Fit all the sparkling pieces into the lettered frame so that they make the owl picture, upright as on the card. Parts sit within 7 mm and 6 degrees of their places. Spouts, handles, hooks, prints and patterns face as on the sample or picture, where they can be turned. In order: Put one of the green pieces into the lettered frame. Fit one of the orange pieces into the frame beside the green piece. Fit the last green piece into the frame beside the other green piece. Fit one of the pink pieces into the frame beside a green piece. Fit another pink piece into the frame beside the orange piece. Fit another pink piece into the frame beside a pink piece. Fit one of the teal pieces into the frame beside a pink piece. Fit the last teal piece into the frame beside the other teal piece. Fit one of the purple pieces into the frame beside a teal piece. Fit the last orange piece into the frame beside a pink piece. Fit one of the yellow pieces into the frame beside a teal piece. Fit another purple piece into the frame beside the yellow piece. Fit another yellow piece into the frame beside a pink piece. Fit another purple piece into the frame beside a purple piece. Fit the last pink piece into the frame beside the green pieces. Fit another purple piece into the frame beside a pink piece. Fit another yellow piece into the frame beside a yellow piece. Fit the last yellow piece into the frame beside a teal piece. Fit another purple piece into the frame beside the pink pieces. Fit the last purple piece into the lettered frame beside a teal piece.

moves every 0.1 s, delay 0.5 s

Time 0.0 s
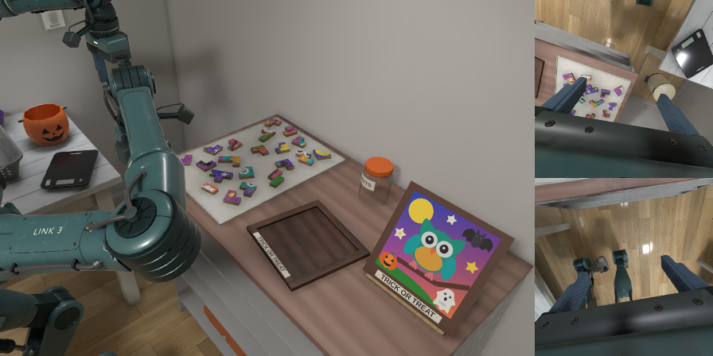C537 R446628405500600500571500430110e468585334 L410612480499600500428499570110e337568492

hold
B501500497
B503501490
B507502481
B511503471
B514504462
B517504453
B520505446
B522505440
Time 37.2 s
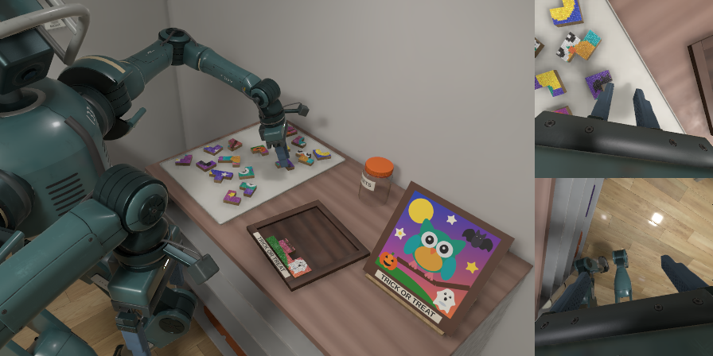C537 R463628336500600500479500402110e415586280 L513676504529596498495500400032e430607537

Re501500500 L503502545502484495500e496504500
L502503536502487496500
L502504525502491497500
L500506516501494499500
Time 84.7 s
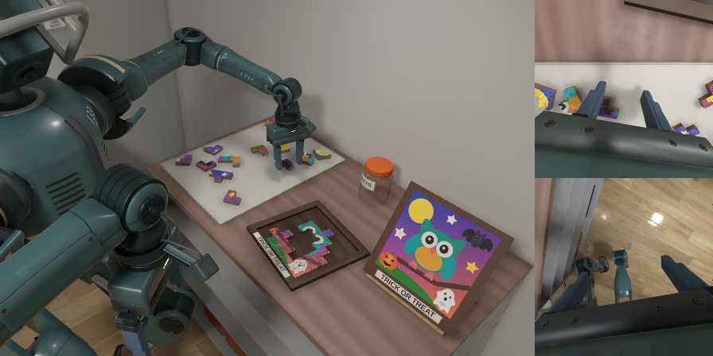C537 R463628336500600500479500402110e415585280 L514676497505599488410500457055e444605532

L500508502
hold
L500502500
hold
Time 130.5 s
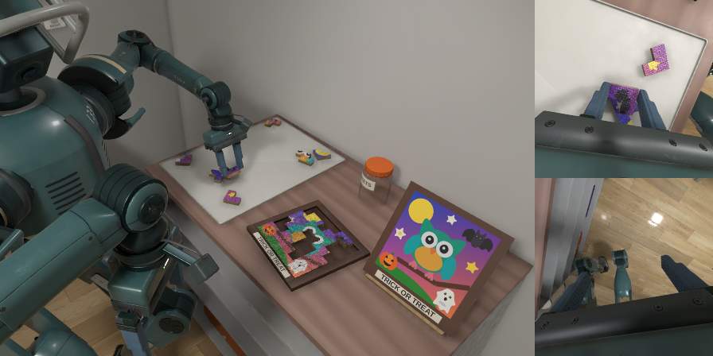C537 R463628336500600500479500402110e415585280 L480677483516597480424499435044e418608539

L544498460499503499500
L544499460500504499500
L543499460500504499500
L543499460500504499500
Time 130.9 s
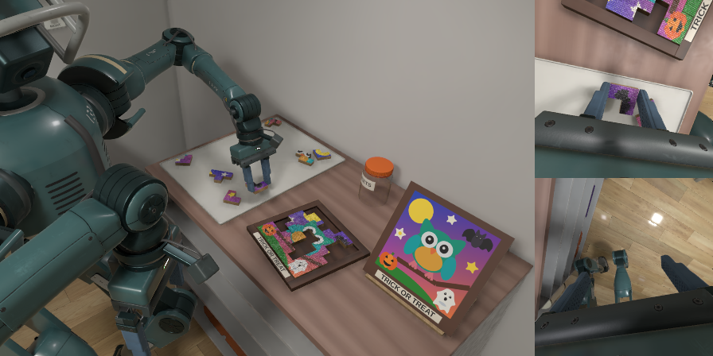C537 R463628336500600500479500402110e415585280 L499677465514597480420499439044e448604530

L543499461500504500500
L541500463500504500500
L538502466500503499500
L532503472500503499500
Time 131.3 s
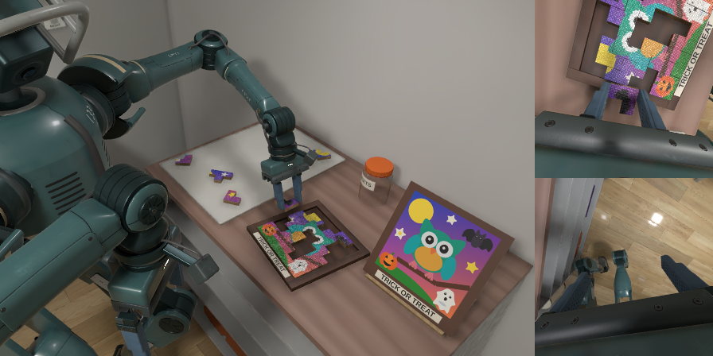C537 R463628336500600500479500402110e415585280 L519677447513597479417499444044e469602513

L525504477
L518505485500501499500
L512506490500501499500
L506507496
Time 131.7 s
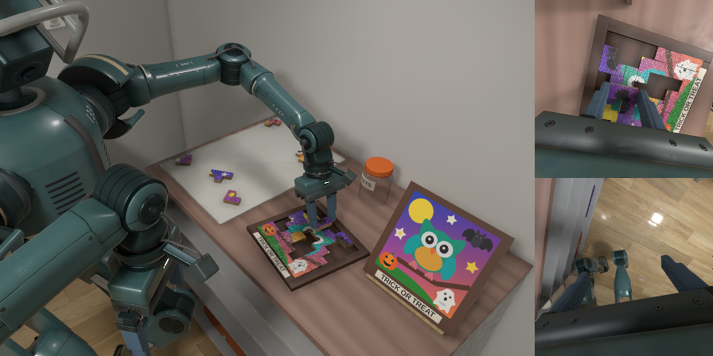C537 R463628336500600500479500402110e415585280 L537677430512597478414499449044e482605493

L502508499
hold
hold
L500500501
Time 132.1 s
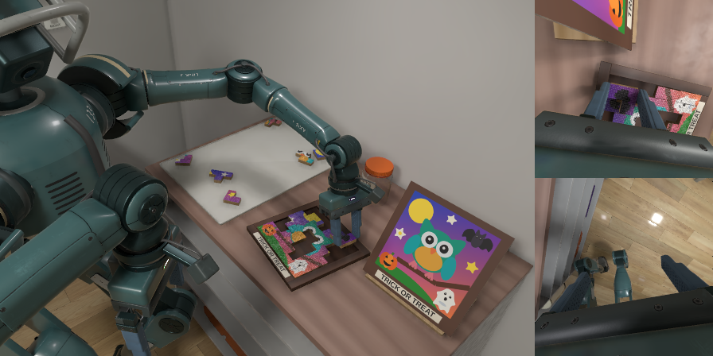C537 R463628336500600500479500402110e415585280 L547679421512597478413499451044e486608480

hold
hold
hold
L499501499
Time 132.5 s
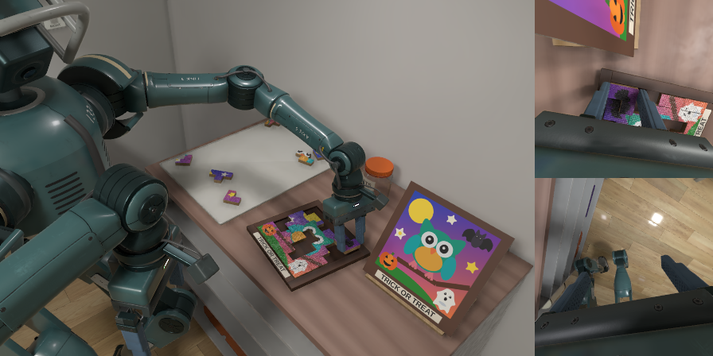C537 R463628336500600500479500402110e415585280 L548681420512597478413500451044e486609480

L498502499
L498504500
L499505501
L500504501
L500502501
L500502500
L500504500
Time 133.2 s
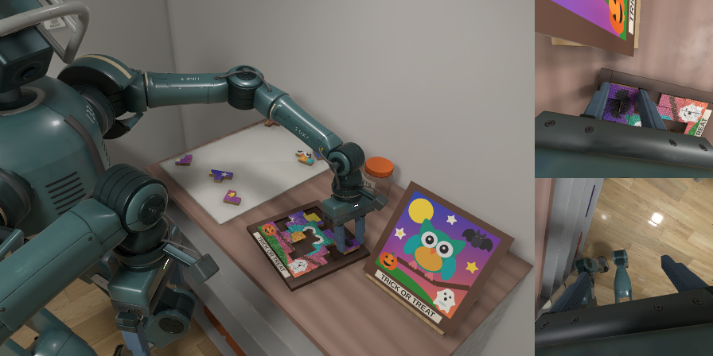C537 R463628336500600500479500402110e415585280 L548682420512597478413500451044e486610480

L500505500
L501505500
L501503500
hold
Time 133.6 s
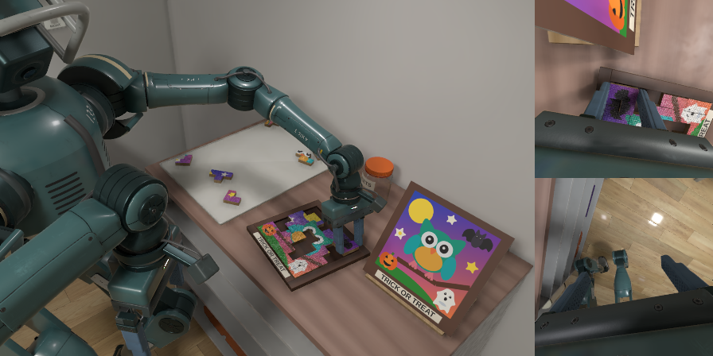C537 R463628336500600500479500402110e415585280 L547683421512597478413500451044e486610480

hold
L500501500500501500504
hold
hold
